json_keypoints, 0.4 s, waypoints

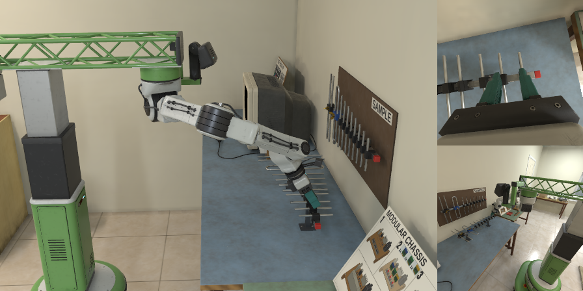R 866 -142 166, 53 2 -85, 3 -100 0, 37. Base. Camera 540 -1680 978, -1 93 -36, 100 0 -2
{"arm": {"points": [802.4, -143.7, 267.5, 864.8, -113.2, 165.5, 866.5, -170.4, 165.5]}, "base": [0.0, 0.0, 0.000]}

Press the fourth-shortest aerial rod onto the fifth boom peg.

{"arm": {"points": [804.4, -20.2, 267.4, 862.0, 10.3, 162.6, 863.7, -46.9, 162.6]}}
